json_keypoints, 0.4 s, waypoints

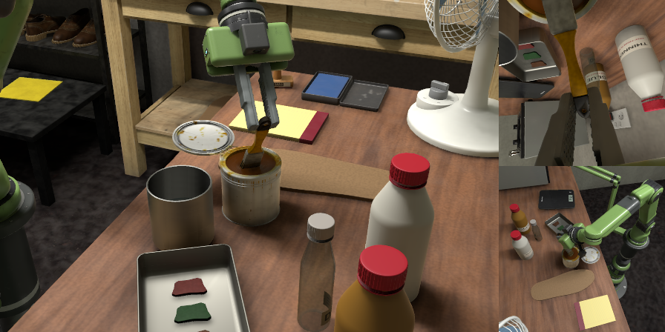R 361 -334 170, -14 -70 -70, 98 -17 -3, 16. Camera 54 -913 533, 37 76 -54, 90 -44 0
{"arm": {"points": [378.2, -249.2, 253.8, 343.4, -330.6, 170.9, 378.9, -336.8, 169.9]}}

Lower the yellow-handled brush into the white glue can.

{"arm": {"points": [380.4, -235.3, 204.7, 348.8, -317.3, 121.7, 377.8, -322.3, 120.9]}}
